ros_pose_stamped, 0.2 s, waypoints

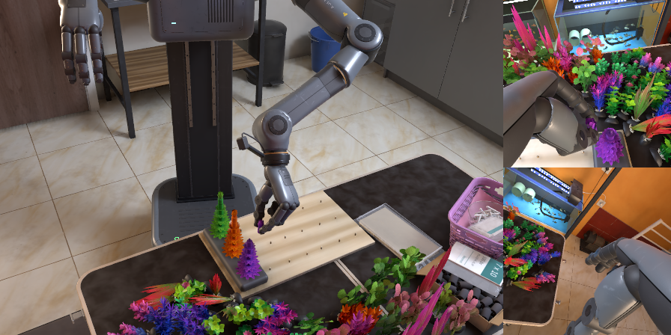R 500 -234 515, 0 0 -100, 100 0 0, 96, tips 17 -13 122, 29 106 123, 6 107 125, -18 107 121. L 632 87 171, 16 -44 -89, -82 -56 13, 0, tips 16 -34 124, 24 -56 125, 6 -44 65, -13 -42 57. Camera 1417 -81 929, -79 14 -60, 15 99 3
right_pose: {position: {x: 0.5004, y: -0.2343, z: 0.5147}, orientation: {x: -0.707, y: -0.707, z: 0.000, w: 0.000}}
right_gripper: {position: 0.0960}
right_thumb: {thumb_x: 0.0169, thumb_y: -0.0127, thumb_z: 0.1219}
right_index: {index_x: 0.0291, index_y: 0.1060, index_z: 0.1235}
right_middle: {middle_x: 0.0056, middle_y: 0.1070, middle_z: 0.1246}
right_ring: {ring_x: -0.0180, ring_y: 0.1068, ring_z: 0.1211}
left_pose: {position: {x: 0.6321, y: 0.0873, z: 0.1709}, orientation: {x: 0.867, y: -0.438, z: 0.173, w: 0.165}}
left_gripper: {position: 0.0000}
left_thumb: {thumb_x: 0.0157, thumb_y: -0.0341, thumb_z: 0.1236}
left_index: {index_x: 0.0243, index_y: -0.0560, index_z: 0.1252}
left_middle: {middle_x: 0.0056, middle_y: -0.0441, middle_z: 0.0649}
left_ring: {ring_x: -0.0134, ring_y: -0.0417, ring_z: 0.0572}

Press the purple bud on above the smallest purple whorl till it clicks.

right_pose: {position: {x: 0.5004, y: -0.2336, z: 0.5143}, orientation: {x: -0.707, y: -0.707, z: 0.000, w: 0.000}}
left_pose: {position: {x: 0.6321, y: 0.0878, z: 0.1706}, orientation: {x: 0.867, y: -0.438, z: 0.173, w: 0.165}}
left_thumb: {thumb_x: 0.0180, thumb_y: -0.0426, thumb_z: 0.1214}
left_index: {index_x: 0.0234, index_y: -0.0479, index_z: 0.1223}
left_middle: {middle_x: 0.0056, middle_y: -0.0451, middle_z: 0.0631}
left_ring: {ring_x: -0.0133, ring_y: -0.0418, ring_z: 0.0569}
